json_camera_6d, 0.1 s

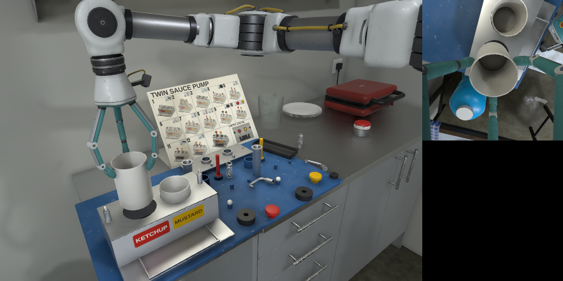R -182 53 605, 5 90 44, 38 39 -84, 71, tips 0 -40 199, 37 23 199, -36 21 199. Base. Camera 525, -6 -90 -43
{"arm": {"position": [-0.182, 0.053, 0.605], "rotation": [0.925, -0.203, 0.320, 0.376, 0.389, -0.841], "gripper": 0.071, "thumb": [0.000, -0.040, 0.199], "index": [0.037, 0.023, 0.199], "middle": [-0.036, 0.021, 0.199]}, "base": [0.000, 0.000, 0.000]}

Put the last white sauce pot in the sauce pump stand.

{"arm": {"position": [-0.177, 0.066, 0.609], "rotation": [0.922, -0.212, 0.325, 0.384, 0.380, -0.841], "gripper": 0.056, "thumb": [0.000, -0.021, 0.196], "index": [0.012, 0.005, 0.193], "middle": [-0.011, 0.006, 0.194]}, "base": [0.000, 0.000, 0.000]}
